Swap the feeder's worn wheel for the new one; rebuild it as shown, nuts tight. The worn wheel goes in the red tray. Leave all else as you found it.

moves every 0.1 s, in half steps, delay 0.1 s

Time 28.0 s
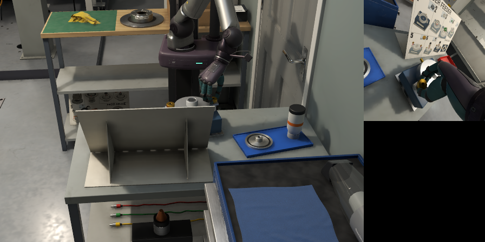C532 R530709619500600500431500428021t516526624i524563626m506563624r490540563l479539557e537617720

R497498503500418500500r500500497l500500498
R497498503498418499500t500520494r500500497l500500498
R497498503498422499500
R497498503499434498500r500501497l500501498
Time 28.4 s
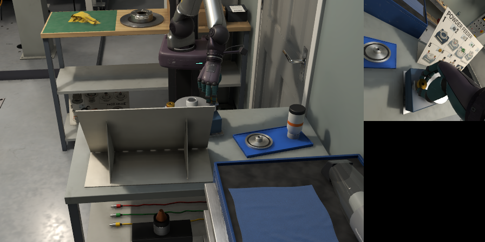C532 R530709619499600501473500404021t516527624i525563626m506563625r490540560l479540554e524611722

R497496503501450498500
R497496503501468498500
Rr499501499l500501499
hold
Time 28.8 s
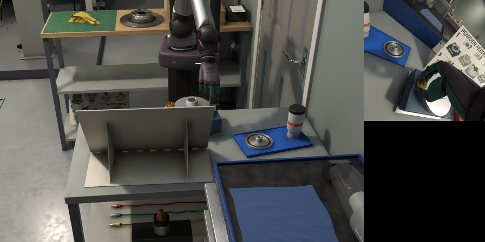C532 R530709619500600500506500400021t516527624i525563626m506563625r490541557l479541552e510609720

hold
Ri497486495r500502499l500500499
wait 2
Rt500510497i498493498m500495498r500499500
Rt501500500i501500500m500499500l500500501
Rt500498500i500502500m500502500
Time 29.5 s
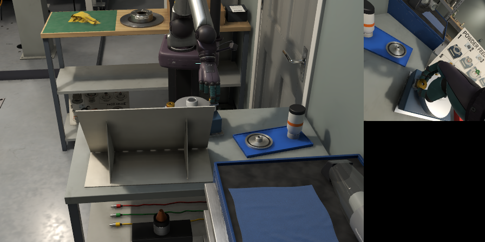C532 R530709619500600500509500400022t515527624i525564626m506564625r490542556l478541551e509609720

Rt500496500i500504500m500504500
Rt499491500i500511499m500510499r500499502l501500501
Rt499493500i499511499m500510500r500499504l500500501
Rt500497500i499507499m500506500l501498504
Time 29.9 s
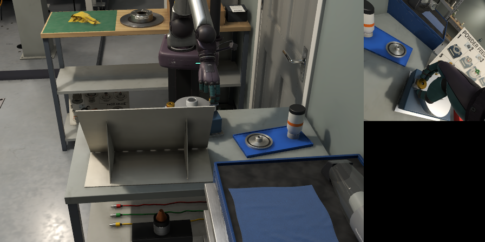C532 R530708620500600500508500400036t515520624i525572626m506571625r490541557l478541552e509609720

Ri499501500r500499506l501497504
R491500485t500501500i499498500l501498505
R483500454r500500504
R481500437r500500502l500501503
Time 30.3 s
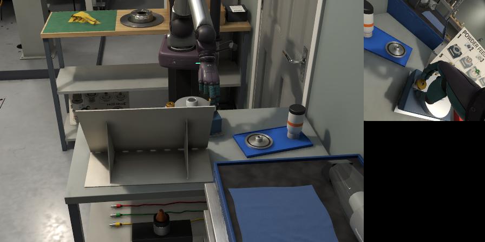C532 R529709618500600500508500400041t515519624i524575625m506575625r490540563l479539557e509609719

R492500444r500500502l500500502
R508496461t502509500
R523498477t505511500
R531496492t507510500
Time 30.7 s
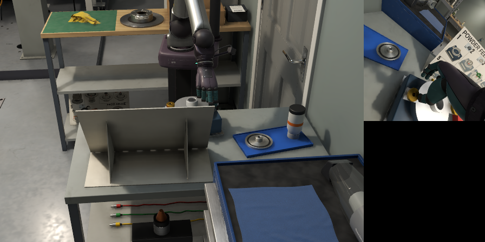C532 R527709609500600501508501400044t510515624i524574625m506575625r490540566l478539560e507613712

R534498505t508507500
R531498516t508502500
R524500527t508498500
R512500532t506494501
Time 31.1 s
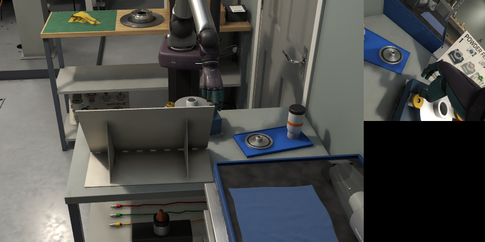C532 R532708609500600500508500400031t515529623i524574625m506575625r490540566l478539560e510614712

R499500535t503491501
R486500531t500489502
R474500526t497487502
R467502516t493486502
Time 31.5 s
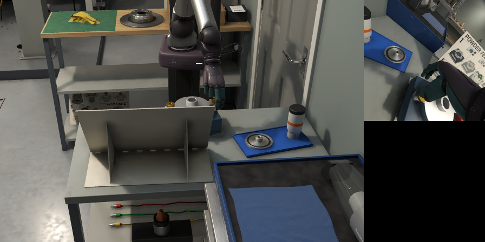C532 R534708614501600500508500400033t524527623i524574625m506575625r490540566l478539560e511612715

R464502505t490488501
R463500490t488492500
R471498478t487500499
R487498472t489507499
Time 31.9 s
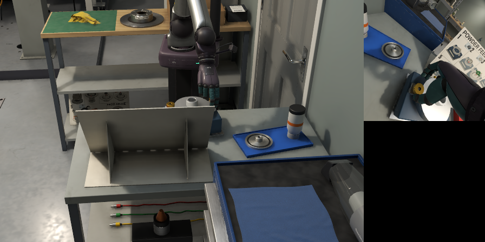C532 R528709614500600501508500400053t518507625i524574625m506575625r490540566l478539560e508611716

R503498472t494510499
R514498479t498509500
R521496485t502508500
R526498494t505507500
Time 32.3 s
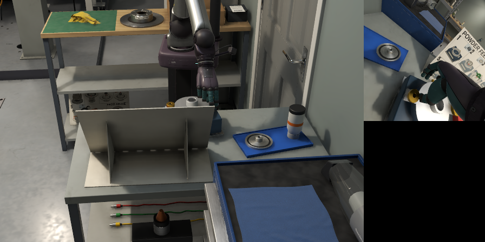C532 R528709609500600500508500400043t507516624i524574625m506575625r490540566l478539560e508613712

R530498504t507505500
R529498516t509502501
R522500526t510498501
R512500534t510494502
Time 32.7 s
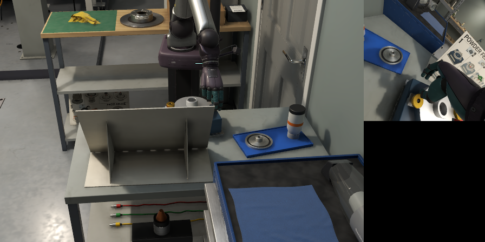C532 R533708609500600500508500400031t510528623i523574625m506575625r490540566l478539560e510614712

R499502537t508490502
R485502533t504487502
R473502526t499485502
R465502514t495486502
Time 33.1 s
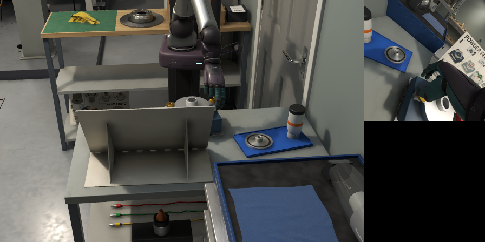C532 R534708614501600500508500400035t524525624i524574625m506575625r490540566l478539560e511612715

R462502502t491489501
R465500491t490495500
R472498480t488502499
R486498474t490508499
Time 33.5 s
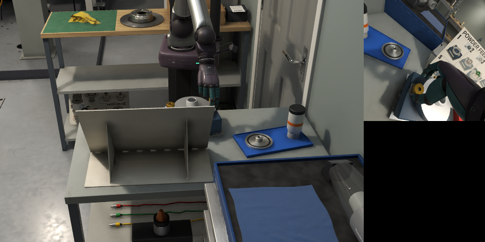C532 R528708614500600501508500400053t519506625i523574625m506575625r490540566l478539560e508611716

R497498470t493512499
R511498474t498512500
R521498483t502511500
R528498495t505508500
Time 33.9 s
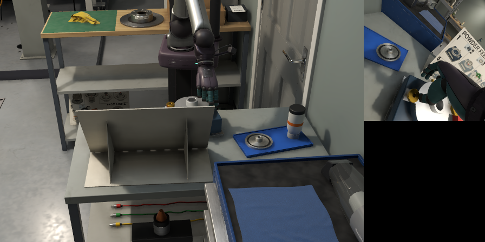C532 R528708609500600500508500400043t508517624i523574625m506575625r490540566l478539560e508613712

R530498506t507505500
R527498517t508502500
R522500526t509498501
R512500534t508494502
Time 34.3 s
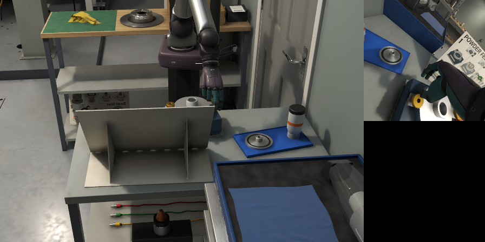C532 R533708609500600500508500400031t511529622i523574625m506575625r490540566l478539560e510613712

R499502535t506490502
R485502533t503487502
R473502526t499485502
R465502516t495485502
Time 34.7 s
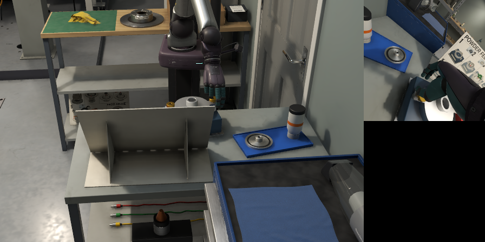C532 R534708614501600500508500400033t523527623i523574625m506575625r490540566l478539560e511612715

R462502502t491487501
R463500490t489493500
R470500480t488500499
R484498473t490507499
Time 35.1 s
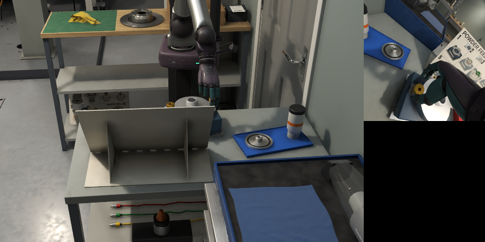C532 R529708614500600500508500400053t519506625i523574625m506575625r490540566l478539560e509611716

R499498471t493511500
R512498476t498511500
R521498485t502510500
R526498494t506509500
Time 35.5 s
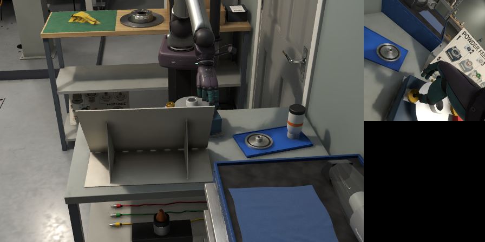C532 R528708609500600500508500400043t508516624i523574625m506575625r490540566l478539560e508613713

R528498505t507505500
R527498515t509503500
R522498526t510499501
R510498532t509494501
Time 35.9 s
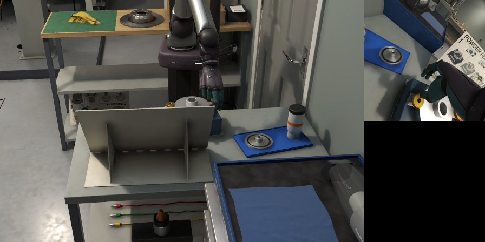C532 R533708609500600500509500400032t511528623i523574625m506575625r490540566l478539560e510613712

R497500534t506491502
R486502531t503488502
R473502526t499486502
R465502516t495486502
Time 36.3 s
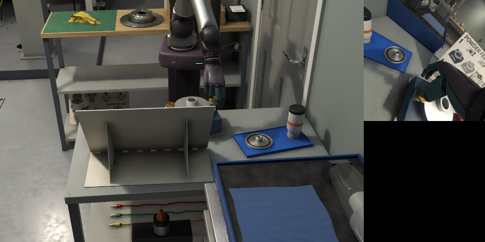C532 R534708614501600500508500400033t524526624i523574625m506575625r490540566l478539560e511612715

R462502504t491488501
R463500490t489493500
R470500480t488500499
R484498473t489507499
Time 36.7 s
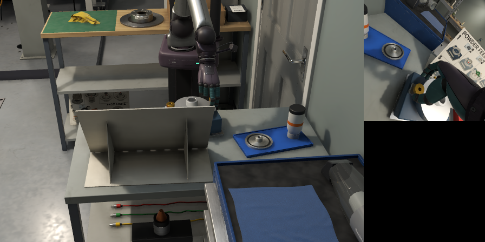C532 R529708614500600500508500400053t519506625i523574625m506575625r490540566l478539560e509611716

R497498470t492512499
R512498476t497512500
R521498483t502511500
R526496494t505508500
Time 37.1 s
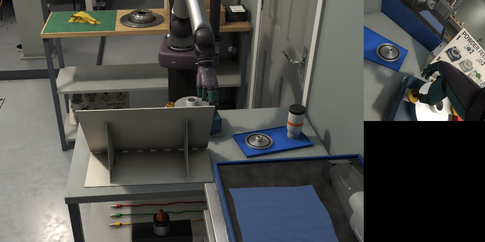C532 R528708609500600500508500400043t507517624i523574625m506575625r490540566l478539560e508613713

R528498505t506505500
R527498517t508502500
R520500526t508498501
R508502533t508494502
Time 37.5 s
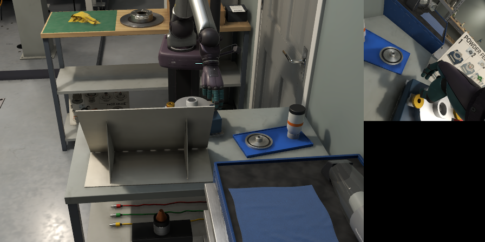C532 R533708609500600500508500400031t511529622i523574625m506575625r490540566l478539560e510613712

R497502534t506490502
R483502541t503487502
R470500550t499485502
R466500549t495484502
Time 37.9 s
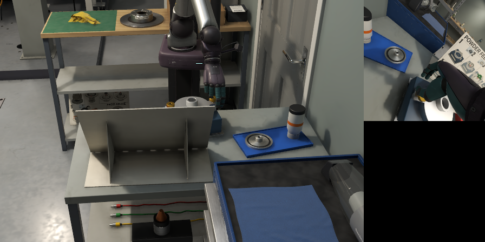C532 R534707614501600500508500400033t523527623i523574625m506575625r490540566l478539560e511611716

R474500535t492488501
Rt495498500
Rt497504499
Rt499506499
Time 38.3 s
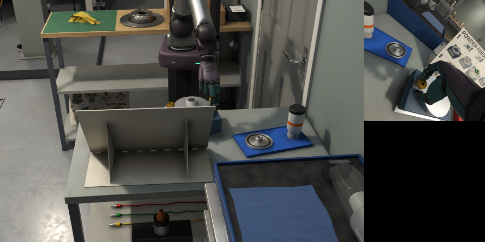C532 R530708619500600500508500400046t516514625i523574625m506575625r490540566l478539560e509609720

R497498503
R492498492
R487498472
R482500458
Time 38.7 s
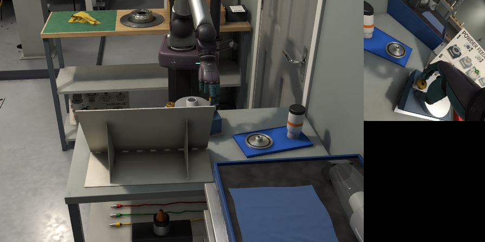C532 R530708619500600500508500400041t515519624i523574625m506575625r490540566l478539560e509609720

R482500458
R491498464t500505500
R500496467t501510500
R515496473t503512500
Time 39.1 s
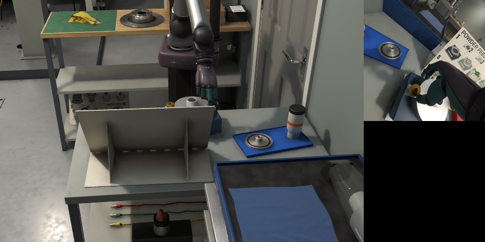C532 R527708612500600501508501400048t511511624i523574625m506575625r490540566l478539560e508612715

R525496482t506512500
R533498494t507510500
R533500507t508505500
R526500517t505499500
